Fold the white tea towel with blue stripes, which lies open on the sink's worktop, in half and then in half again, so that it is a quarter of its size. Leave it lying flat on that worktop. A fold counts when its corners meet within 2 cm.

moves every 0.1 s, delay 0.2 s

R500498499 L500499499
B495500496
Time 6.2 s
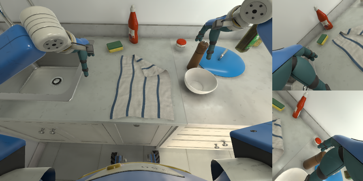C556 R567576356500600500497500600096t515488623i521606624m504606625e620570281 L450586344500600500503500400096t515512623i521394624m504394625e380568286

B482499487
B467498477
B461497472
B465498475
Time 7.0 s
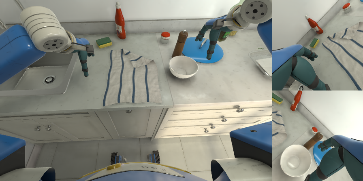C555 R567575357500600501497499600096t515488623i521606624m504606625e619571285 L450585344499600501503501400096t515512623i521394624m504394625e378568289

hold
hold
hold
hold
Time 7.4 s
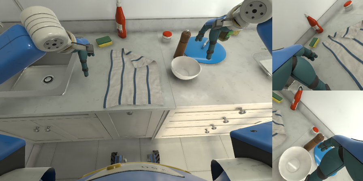C556 R568576356500600499497501600096t515488623i521606624m504606625e621570281 L451587343500600499503499400096t515512623i521394624m504394625e380568285

hold
hold
hold
hold
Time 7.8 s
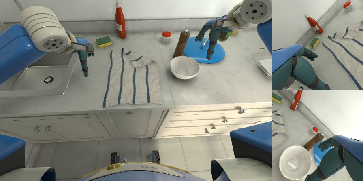C555 R568576356500600500497500600096t515488623i521606624m504606625e620570281 L450586344500600500503500400096t515512623i521394624m504394625e380568286

Lm500502500
Li498500500m500519499
Li496500500m500544485
Li495500500m501555462
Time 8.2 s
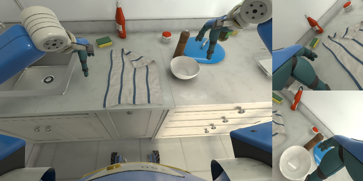C555 R567576356500600500497500600096t515488623i521606624m504606625e620570282 L450586344500600500503500400096t515512623i521394624m504395625e380568286

Lm502541456
Li498500500
Lm501504487
Lm501501493
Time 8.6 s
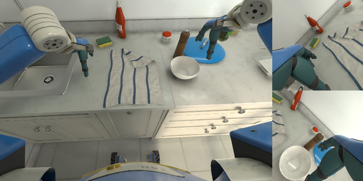C556 R568576356500600500497500600096t515488623i521606624m504606625e620570281 L450586344500600500503500400072t515512623i516396624m505454585e380568286

Lm500500495
Rm500498500
Ri498500500m500481499
Ri496500500m500456485
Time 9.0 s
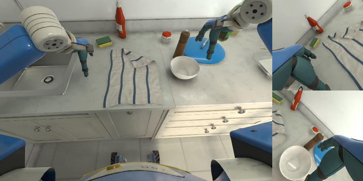C556 R568576356500600500497500600096t515488623i521606624m504606625e620570281 L450586344500600500503500400072t515512623i516395624m506456576e380568286

Ri495500500m501445462
Rm502459456
Ri498500500
Rm501496487
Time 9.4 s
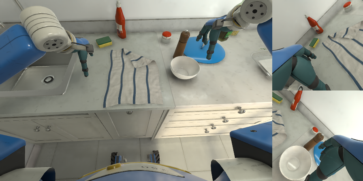C556 R568576356500600500497500600076t515488623i517605624m505553600e620570281 L450586344500600500503500400072t515512623i516394624m506456574e380568286

Rm501499493
Rt500501500i499499500m500500495
R493500499500499500500t500511501i499489501
R481502501500497499500t500514501
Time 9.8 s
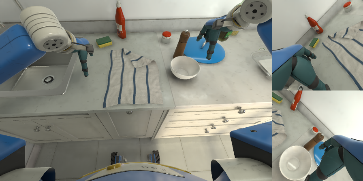C556 R568576356500600500497500600072t515488623i516605624m506544578e620570281 L450586344500600500503500400072t515512623i516394624m506456574e380568286

R466505503501495499500t500515501i500486501
R453508505501492498500t500513500i500487500
R445512507502488498500t500513500i501487500
R441515509502485497500t500513500i500488500
